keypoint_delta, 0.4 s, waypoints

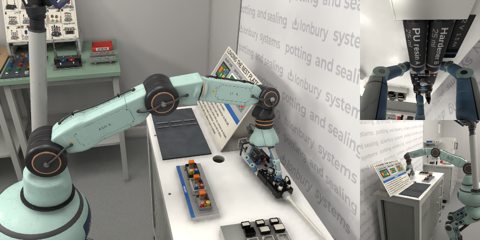R 285 796 949, 5 96 -28, 99 -9 -12, 90, tips 0 -29 146, 34 29 146, -73 43 145. Base. Camera 845, 0 53 85, 100 0 0

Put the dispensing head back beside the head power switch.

R498499497517501508483499496t500525489i477471489m500500500 B500500500
